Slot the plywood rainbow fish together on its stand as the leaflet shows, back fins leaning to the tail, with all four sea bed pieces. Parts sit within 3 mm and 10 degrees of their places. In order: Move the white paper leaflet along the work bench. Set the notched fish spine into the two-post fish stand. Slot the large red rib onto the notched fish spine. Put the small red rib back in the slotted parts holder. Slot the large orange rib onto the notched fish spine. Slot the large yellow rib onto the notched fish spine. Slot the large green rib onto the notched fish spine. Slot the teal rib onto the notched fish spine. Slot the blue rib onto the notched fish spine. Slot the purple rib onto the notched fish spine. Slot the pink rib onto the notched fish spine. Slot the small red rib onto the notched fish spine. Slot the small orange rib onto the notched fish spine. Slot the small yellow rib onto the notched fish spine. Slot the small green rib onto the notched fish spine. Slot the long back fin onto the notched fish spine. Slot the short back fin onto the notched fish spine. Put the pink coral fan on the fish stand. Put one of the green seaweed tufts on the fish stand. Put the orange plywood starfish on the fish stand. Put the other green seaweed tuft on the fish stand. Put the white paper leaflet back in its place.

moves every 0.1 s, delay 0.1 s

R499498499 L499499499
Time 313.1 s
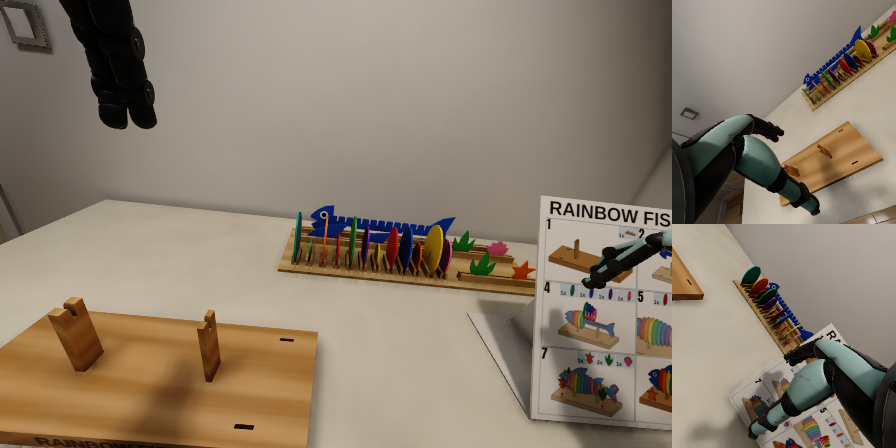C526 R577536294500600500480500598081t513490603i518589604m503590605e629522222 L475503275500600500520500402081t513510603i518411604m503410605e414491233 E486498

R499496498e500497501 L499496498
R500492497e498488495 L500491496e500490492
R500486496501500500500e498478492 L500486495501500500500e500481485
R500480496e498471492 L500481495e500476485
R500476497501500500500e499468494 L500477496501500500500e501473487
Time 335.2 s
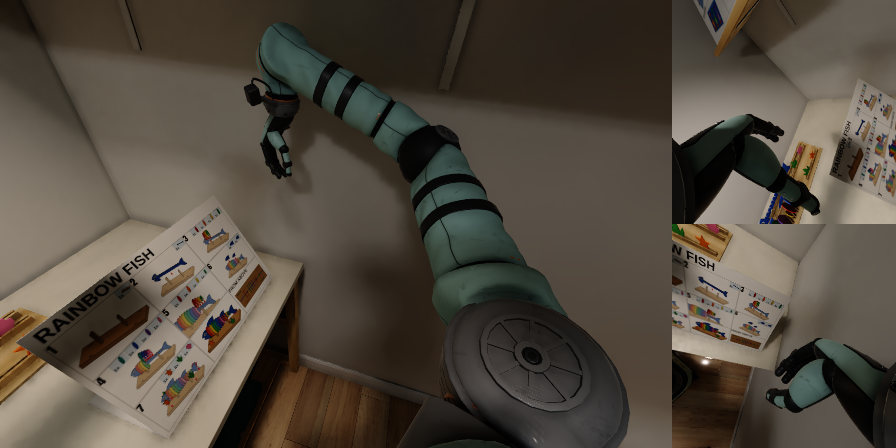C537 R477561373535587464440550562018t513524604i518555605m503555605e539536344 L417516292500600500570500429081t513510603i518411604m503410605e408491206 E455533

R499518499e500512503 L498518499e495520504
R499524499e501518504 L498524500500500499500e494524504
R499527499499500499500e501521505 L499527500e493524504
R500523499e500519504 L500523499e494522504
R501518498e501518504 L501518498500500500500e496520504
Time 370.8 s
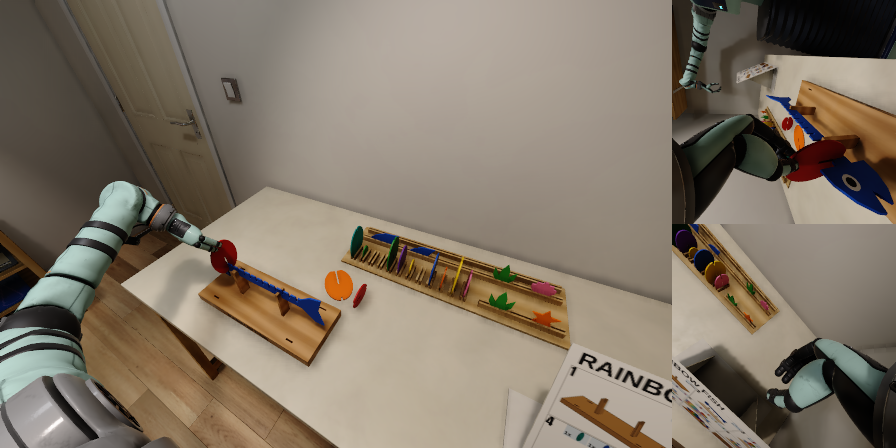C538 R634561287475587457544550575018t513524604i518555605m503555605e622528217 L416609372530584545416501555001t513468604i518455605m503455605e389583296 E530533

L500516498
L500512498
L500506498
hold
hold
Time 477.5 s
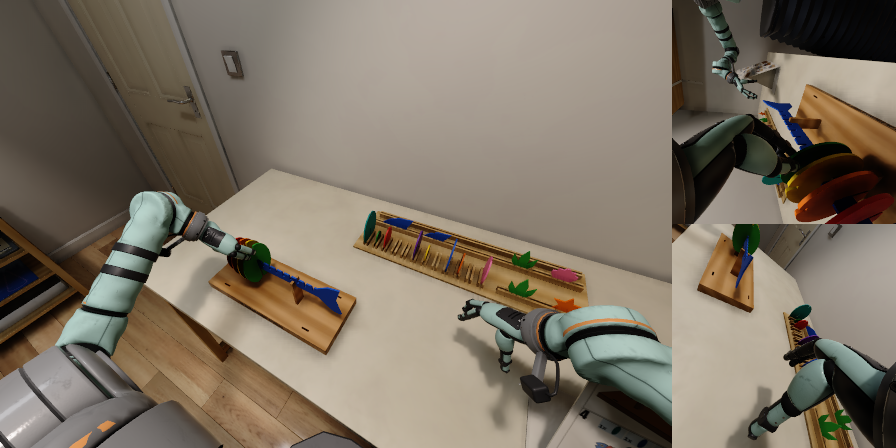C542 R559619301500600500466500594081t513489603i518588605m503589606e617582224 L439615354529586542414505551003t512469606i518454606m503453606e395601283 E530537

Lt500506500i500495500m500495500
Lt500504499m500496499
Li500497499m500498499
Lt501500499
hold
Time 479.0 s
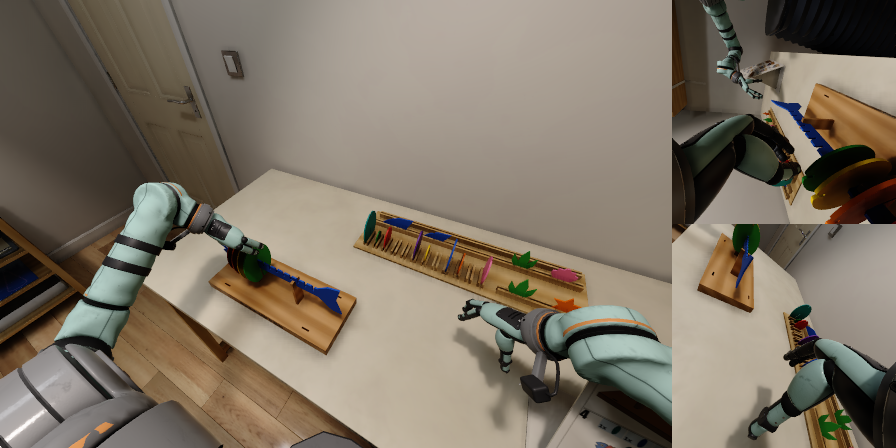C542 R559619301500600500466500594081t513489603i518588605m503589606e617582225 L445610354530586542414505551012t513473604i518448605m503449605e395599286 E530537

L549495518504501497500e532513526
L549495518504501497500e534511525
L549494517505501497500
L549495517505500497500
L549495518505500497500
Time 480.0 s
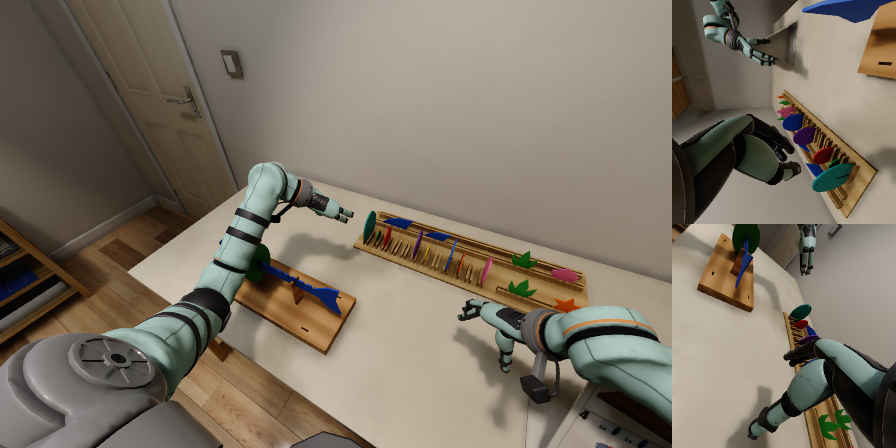C542 R559619301500600500466500594081t513489603i518588605m503589606e617582224 L499608377539575553416505554012t513473604i518448605m503449605e432606310 E530537

L531528527
L524532526
L517528520
L511520513
L505510506
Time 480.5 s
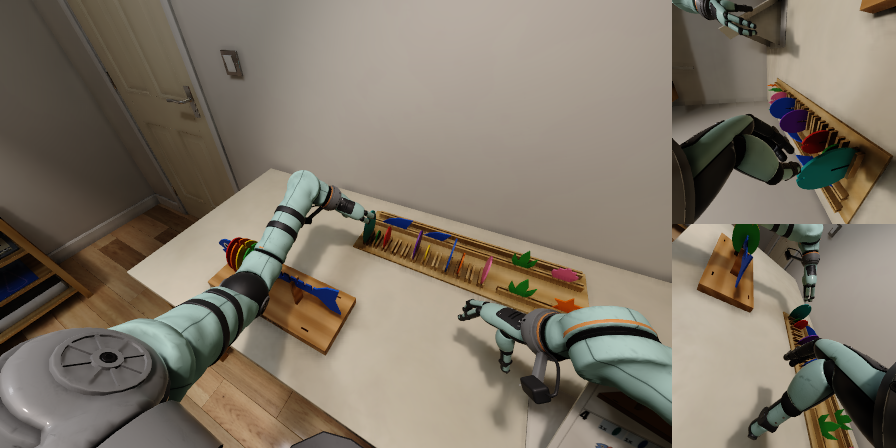C542 R559619300500600500466500594081t513489603i518588605m503589606e616582224 L513623390540575553417505555012t513473604i518448605m503449605e450603315 E530537

L501502501
hold
hold
hold
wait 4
L501502502
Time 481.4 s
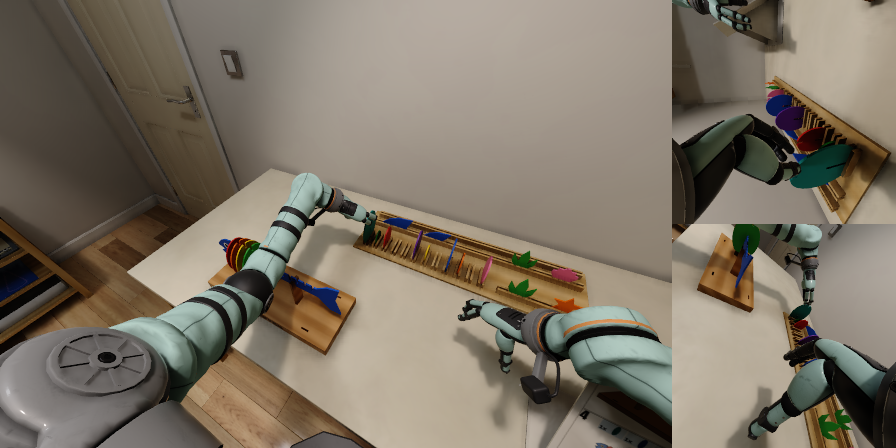C542 R559619300500600500466500594081t513489603i518588605m503589606e616582224 L514625392539575554416505554012t513473604i518448605m503449605e452602316 E530537

L503506505
L504507505501500501500
L504505504
L502502501
L500499499
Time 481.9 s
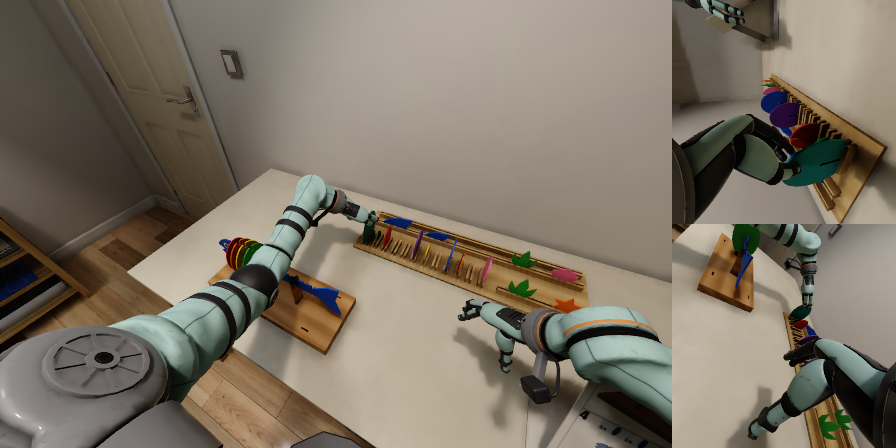C542 R559619300500600500466500594081t513489603i518588605m503589606e616582224 L516629394539575554416504555012t513473604i518448605m503449605e455600317 E530537

hold
hold
Lt500495500i499504500m501505500
hold
Lt500495500i500504500m500505500
L500498499t500495500i500505500m500505500
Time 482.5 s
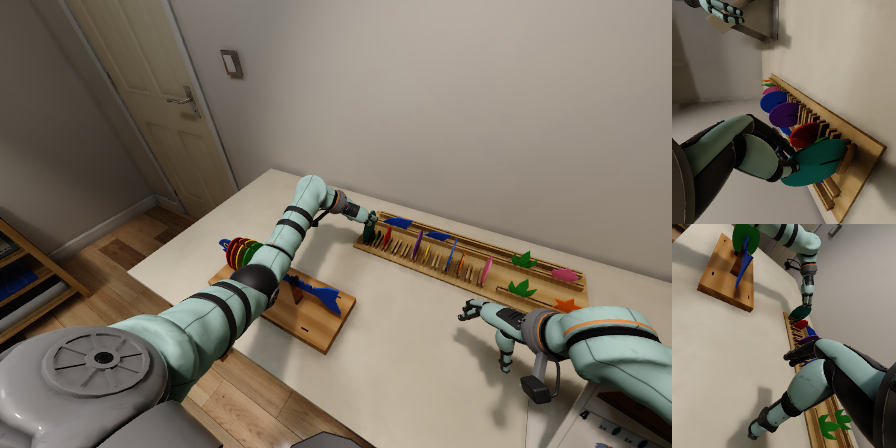C542 R559619300500600500466500594081t513489603i518588605m503589606e616582224 L516629394539574554416504554005t513469605i517451605m504452605e455600317 E530537

Lt500495500m500505500
Lt499500500i500505500m500500499
Lt500496498i500502499m500501499
Lt500494498i500502499m500502499
Lt501492498
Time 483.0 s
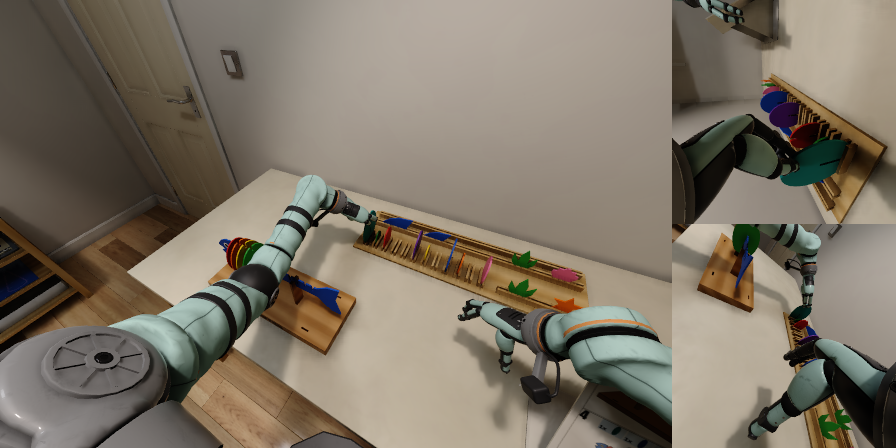C542 R559619300500600500466500594081t513489603i518588605m503589606e617582224 L516629394539574554416504554001t513468605i518455606m503454605e455599318 E530537

Lt501494498i500502499
Li499503499
hold
L499497499
L500495499
L500490499
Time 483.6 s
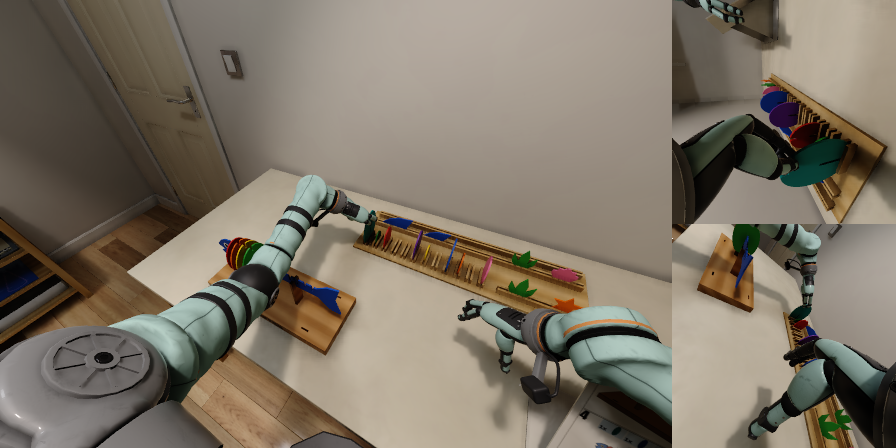C542 R559619300500600500466500594081t513489603i518588605m503589606e616582224 L516629394539574554416504554001t513467605i517454606m503454606e455599318 E530537

L499483499
L491480495
L478481487500500499500
L467482481
L460481479e470513487
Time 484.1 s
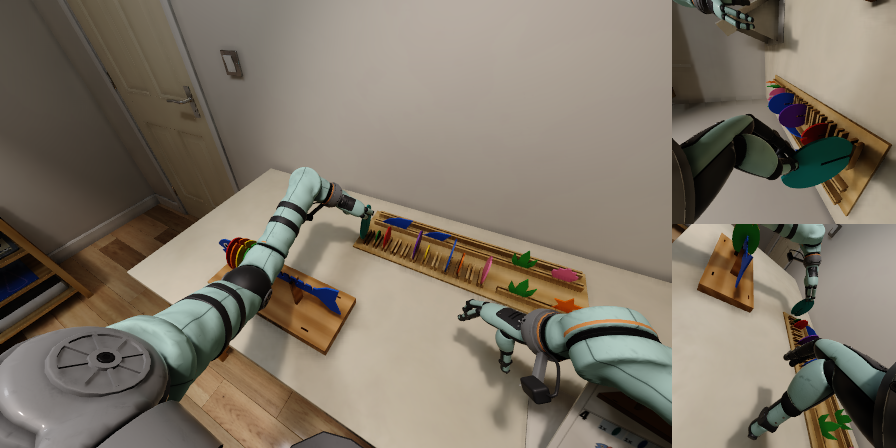C542 R559619300500600500466500594081t513489603i518588605m503589606e616582224 L511621392539574554416504554000t513467604i517454606m503455606e450601316 E530537

L458480478
L458480478
L458480477
L458480477
L458480478
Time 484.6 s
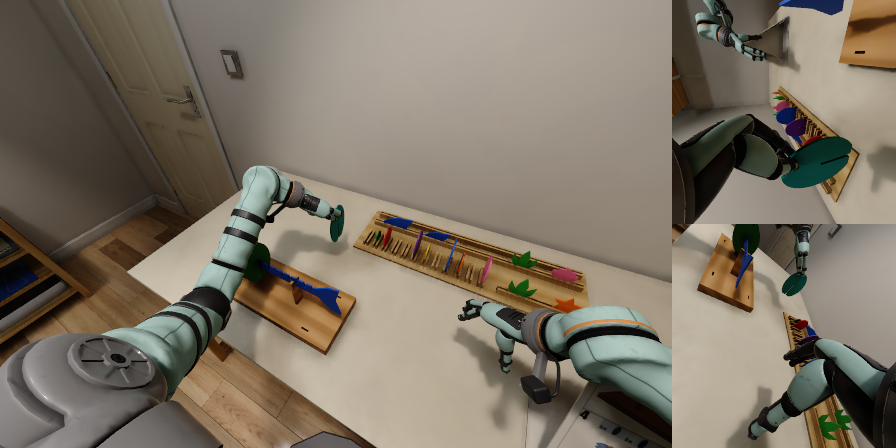C542 R559619300500600500465500594081t513489603i518588605m503589606e617582224 L489611381539574555416504554000t513467604i517454606m503455606e430606309 E530537

L458480478
L458480477e466493485
L458480477e467492484
L458480477e467490482
L458481476
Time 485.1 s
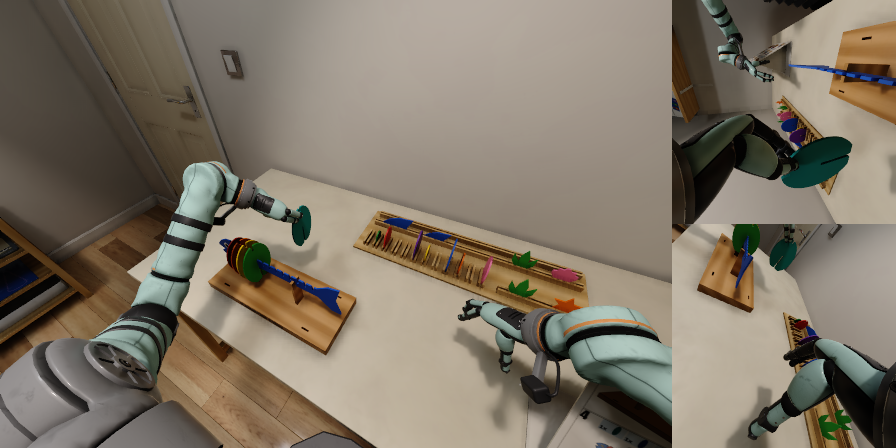C542 R559619300500600500465500594081t513489603i518588605m503589606e617582224 L466601369539574555416504554000t513467604i517454606m503455606e410603300 E530537

L460486472
L464494468t500495499m500503499
L471499469
L480502474e489504475
L489503483
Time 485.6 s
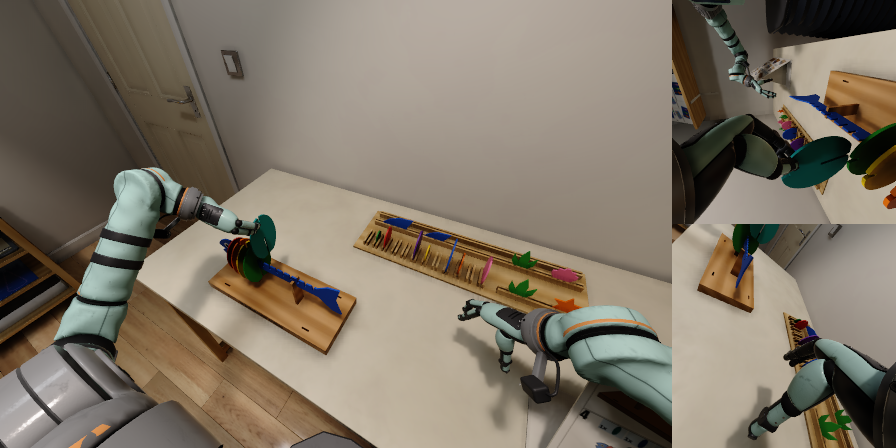C542 R559619301500600500465500594081t513489603i518588605m503589606e617582224 L446596354539574555416504554000t513468605i517454606m503455606e394599285 E530537

L496501493
hold
hold
hold
L500500497502503501500
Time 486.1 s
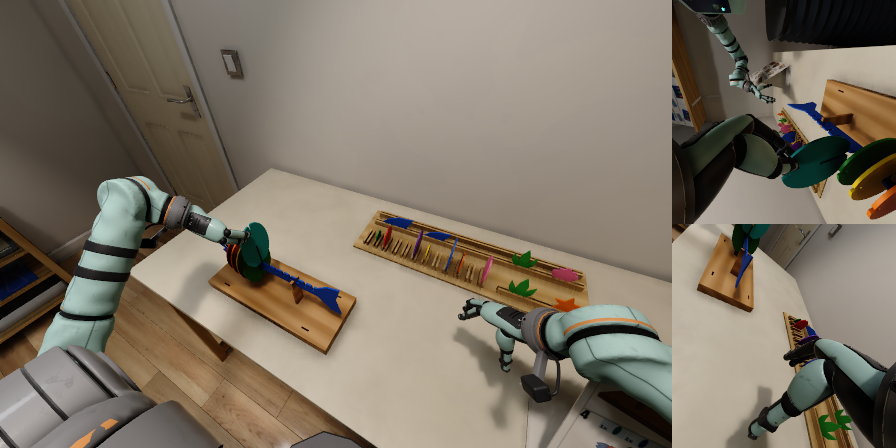C542 R559619301500600500466500594081t513489603i518588605m503589606e617582224 L443597350539574554416505554000t513468605i517454606m503455606e393600281 E530537

L500502497504505501500
L500504498505505501500
L500505498504505501500
L500510498502503501500
L500516499
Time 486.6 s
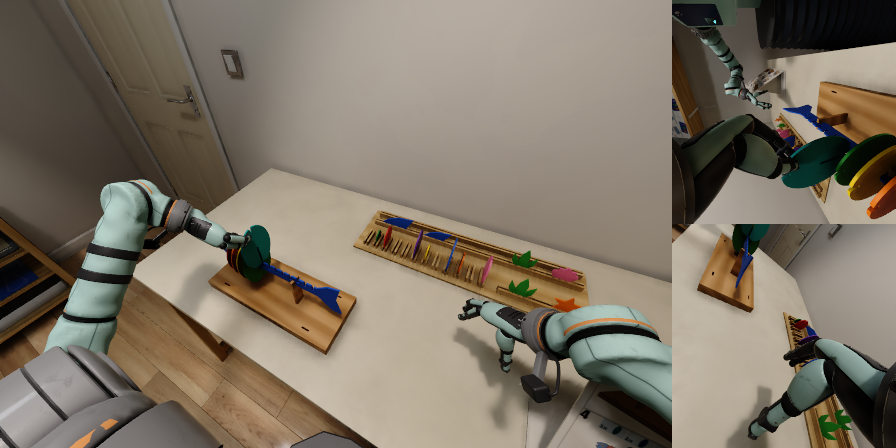C542 R559619301500600500466500594081t513489603i518588605m503589606e617582224 L443599349543571556421500561000t513468605i517454606m503455606e394602280 E530537

L500521499
L500524499
L500522498
L500519498e512512494
L500515499
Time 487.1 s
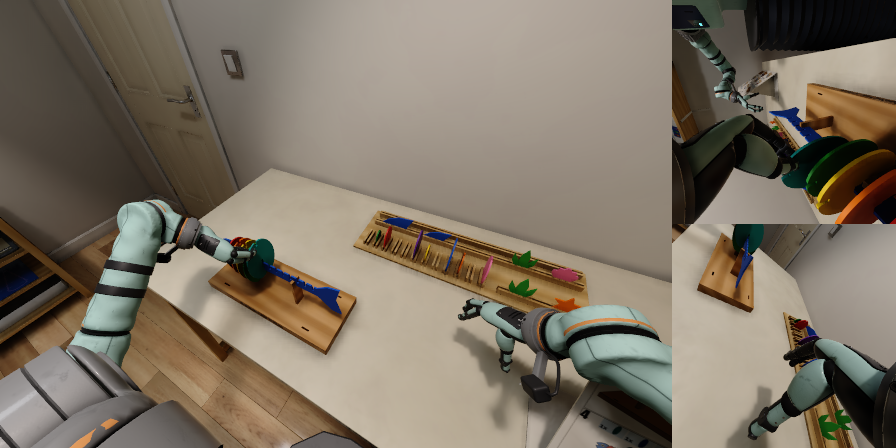C542 R559619301500600500466500594081t513489603i518588605m503589606e617582224 L443610349543571556421499561000t513468605i517454606m503455606e398608277 E530537

L501512499
L501506498
hold
L500499499
hold
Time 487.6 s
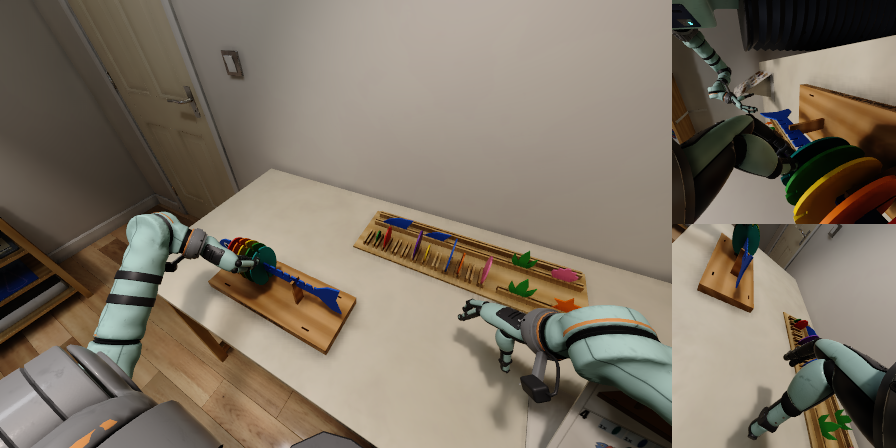C542 R559619301500600500466500594081t513489603i518588605m503589606e617582224 L443617349543571556421499561000t513468605i517454606m503455606e401611275 E530537

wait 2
Lt499497499i500502499m500501499
Lt501500500i500501500m500501500
Lt500501500i500499500m500499500
Lt500502500i500498500m500498500
Lt500502500i500497500m500497500
Lt500503500i500497500m500497500
Lt500504500i500496500m500495500
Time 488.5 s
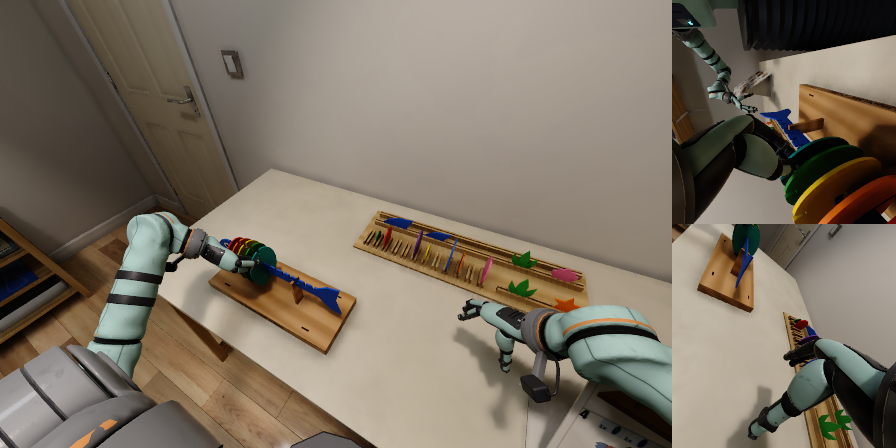C542 R559619301500600500466500594081t513489603i518588605m503589606e617582224 L443617349542571556421499561004t513470605i517452606m503453606e401611275 E530537

Lt500503500
Lt500501500
hold
hold
L501498498
hold
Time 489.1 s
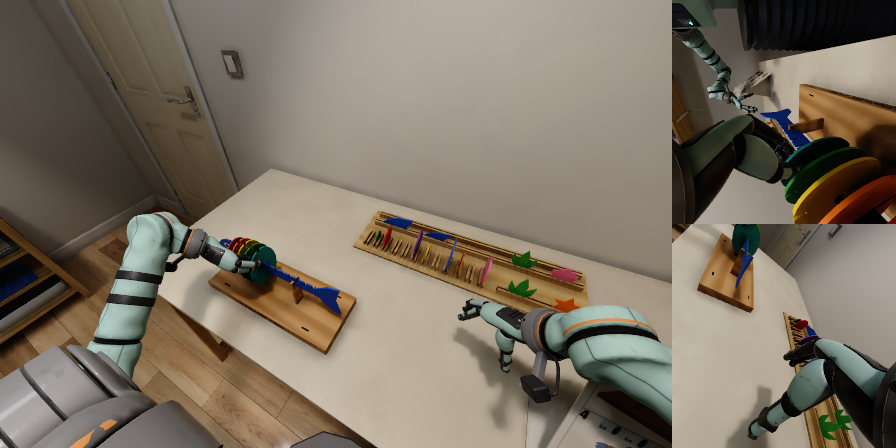C542 R559619301500600500466500594081t513489603i518588605m503589606e617582224 L443617349543571556421499561012t513473605i517448606m503449606e401611275 E530537

L500497497
L499495496
L497492493
L503489492
L517487492
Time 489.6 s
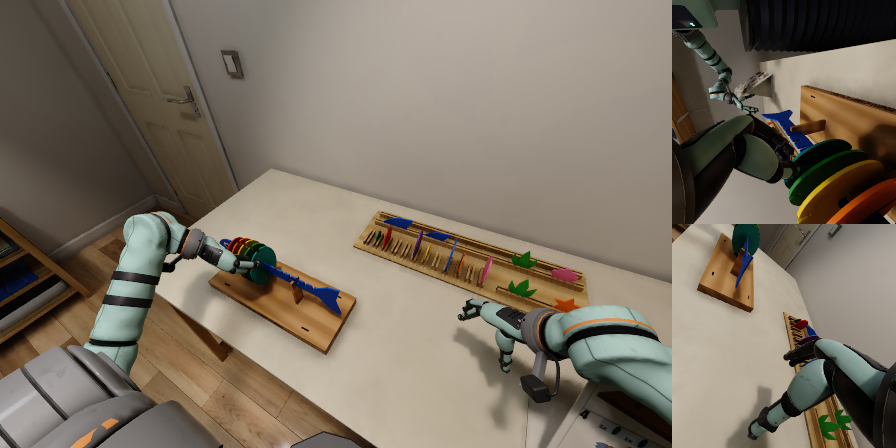C542 R559619301500600500466500594081t513489603i518588605m503589606e617582224 L442616348542572556421499561012t513473605i517448606m503449606e400610274 E530537

L533489493
L545492496500499500500e520512511
L551495499e526514515
L552496499499499499500e527512517
L552495499e528510517
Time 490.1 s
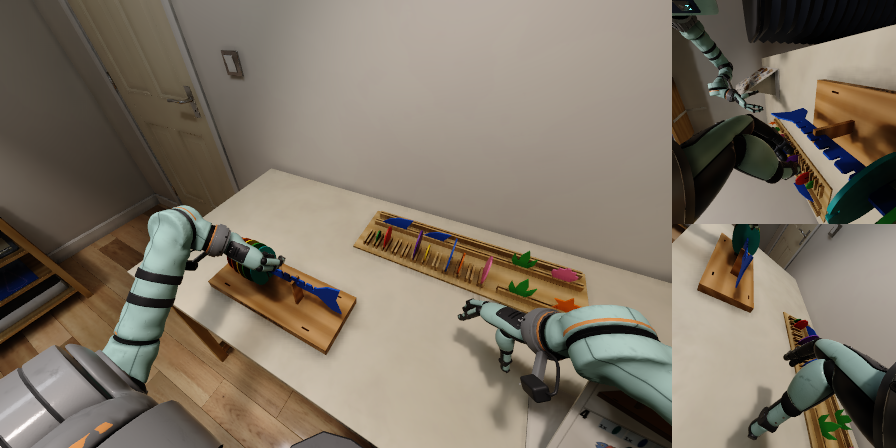C542 R559619301500600500466500594081t513489603i518588605m503589606e617582224 L461612346541572556420499560012t513473605i517448606m503449606e407614278 E530537

L552495499499499499500e531509518
L551495499e533508518
L551496499499499500500e535507517
L552496499499499500500e537505516
L553496499499499499500e538504515
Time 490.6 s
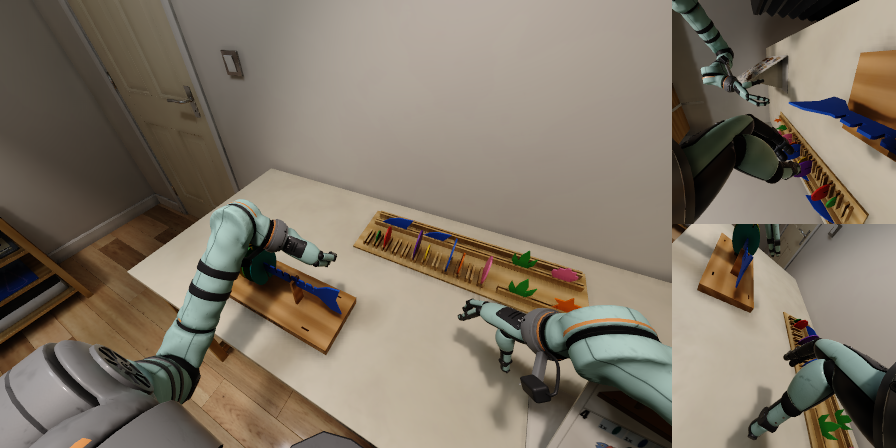C542 R559619301500600500466500594081t513489603i518588605m503589606e617582224 L490610346541573555419501559012t513473605i517448606m503448606e424618287 E530537

L552496499499499499500e540503514
L551496499499499500500e541501512
L552495499499499500500e542498510
L552495499499499499500e542496508
L551496499499498499500e539494507
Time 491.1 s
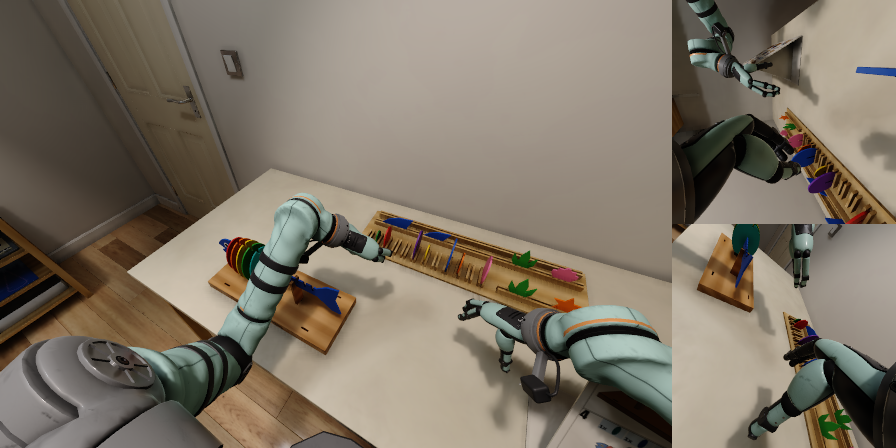C542 R559619301500600500466500594081t513489603i518588605m503589606e617582224 L519609345540574554418502557012t513473605i517448606m503448606e445619295 E530537

L551496499e531490513
L551499501500499500500e524486518
L551503504499499500500e523484518
L547510509e520482518
L542519515e519484514
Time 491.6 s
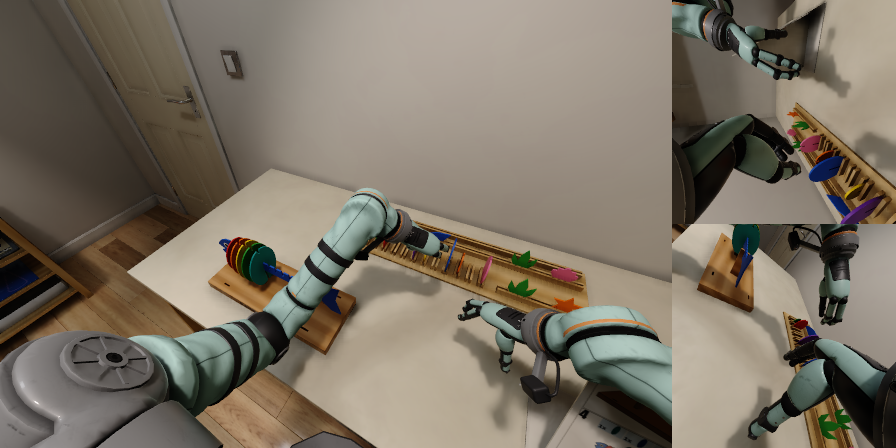C542 R559619300500600500466500594081t513489603i518588605m503589606e616582224 L547608346538575554416503555012t513473605i517448606m503448606e462613302 E530537

L534527520e516484513
L526533524e514485511
L518531524e512486511
L512524518e509488509
L506515511e507492505
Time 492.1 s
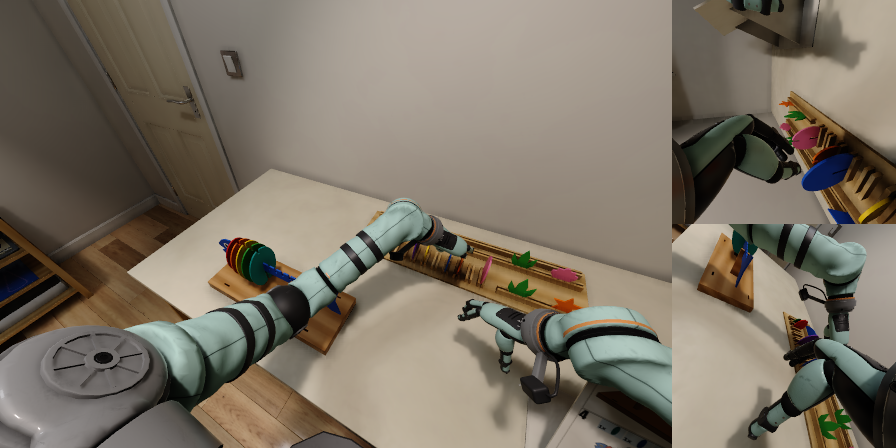C542 R559619300500600500466500594081t513489603i518588605m503589606e616582224 L565623357538575554416504555012t513473605i517448606m503448606e471604309 E530537

L501506505
hold
hold
hold
hold
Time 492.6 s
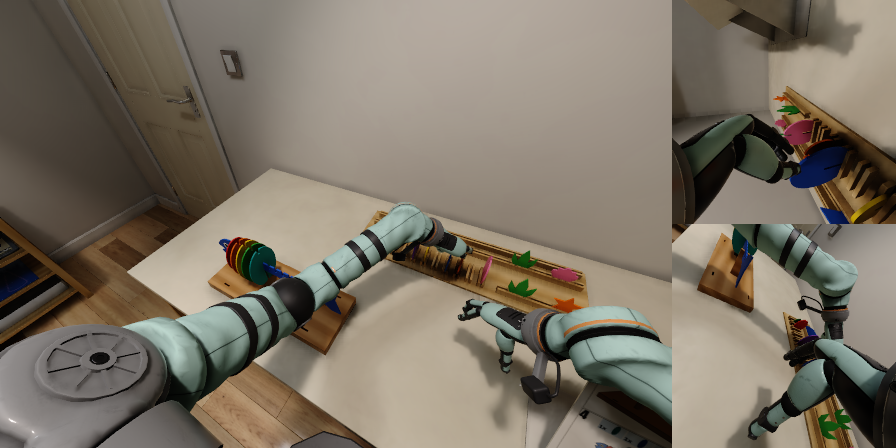C542 R559619300500600500466500594081t513489603i518588605m503589606e616582224 L567627360539575554416504555012t513473605i517448606m503448606e472602311 E530537

hold
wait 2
L500502503500499499500
L502505506
L503506505
L503505504e505493504
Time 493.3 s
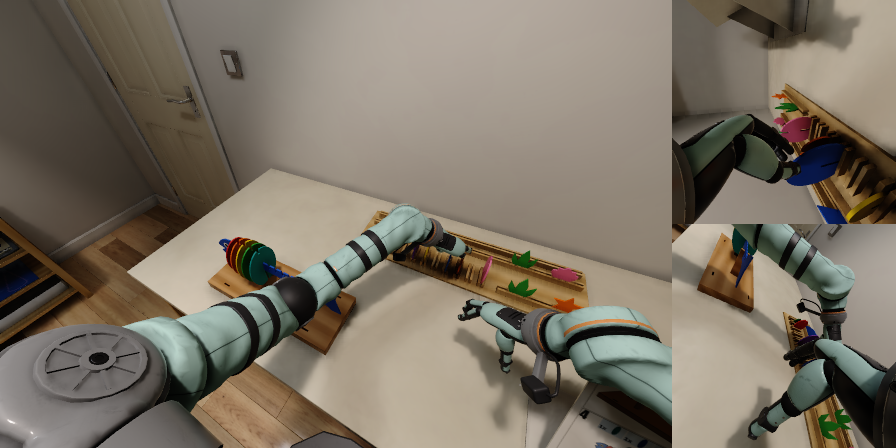C542 R559619300500600500466500594081t513489603i518588605m503589606e616582224 L568629362539575554416504554012t513473605i517448606m503448606e473601311 E530537

L501502503
hold
hold
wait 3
Lt500493500i501506500m500506500
hold
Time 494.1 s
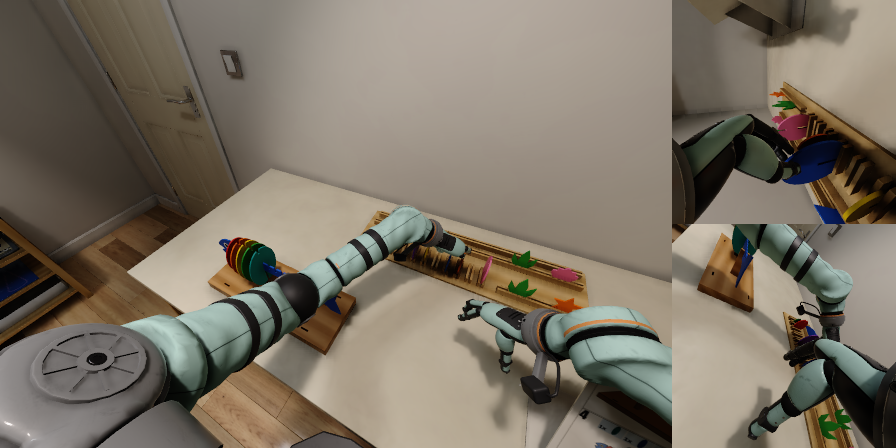C542 R559619300500600500466500594081t513489603i518588605m503589606e616582224 L569631363539575554416504554012t513473605i517448606m503448606e474600312 E530537

Lt500492499i500506499m500506499
Li500506499m500504499
Lt501494498i499503499m500502499
hold
hold
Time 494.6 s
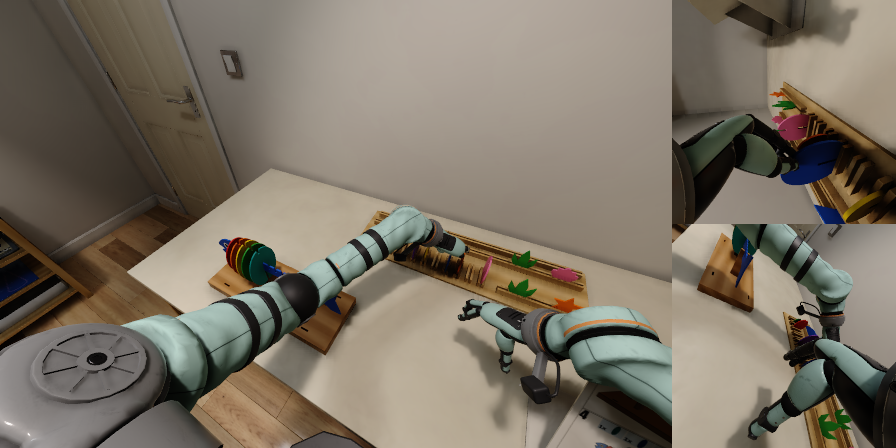C542 R559619300500600500466500594081t513489603i518588605m503589606e616582224 L569631363539575554416504554001t513467605i518454606m503454606e474600312 E530537

Lt500495498
L499497499
L499495499
L499490499
L499483499
L497475496
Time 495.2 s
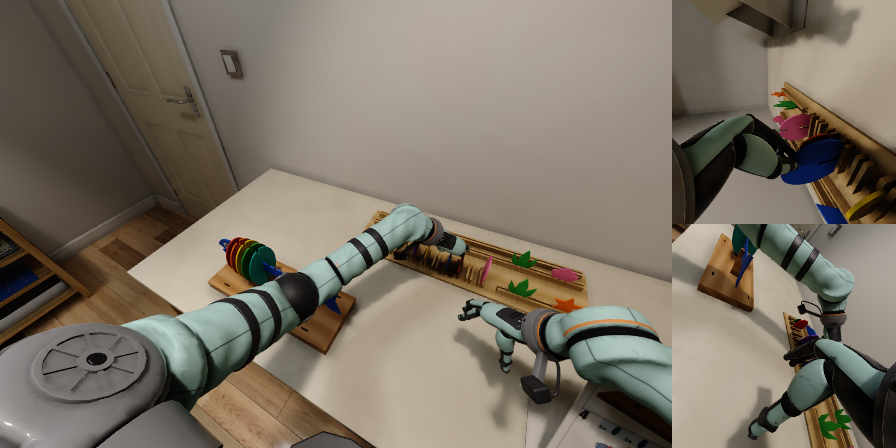C542 R559619300500600500466500594081t513489603i518588605m503589606e616582224 L569629363539575554416504554001t512467605i517454606m503454606e474600312 E530537

L494465491
L491457486
L489452483
L484452484
L477454486
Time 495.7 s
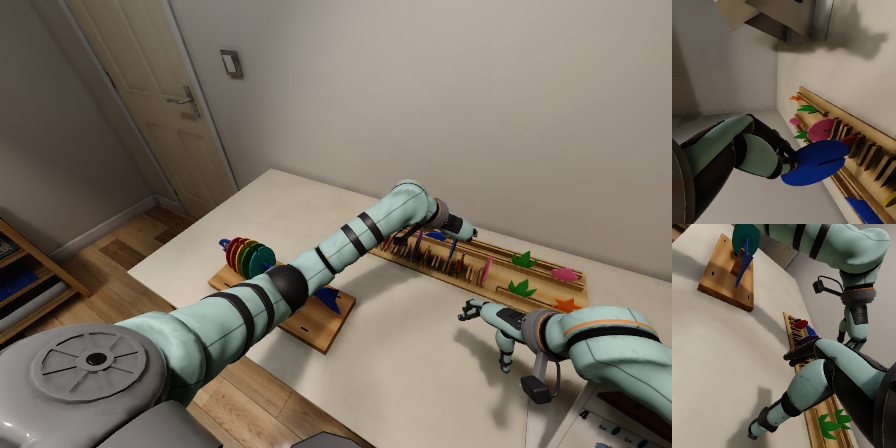C542 R559619300500600500466500594081t513489603i518588605m503589606e616582224 L566609358539575554416504554001t512467605i517454606m503454606e469598316 E530537

L468460489
L458470493e470498507
L451479496e464501504
L447487499e458502502
L446492502
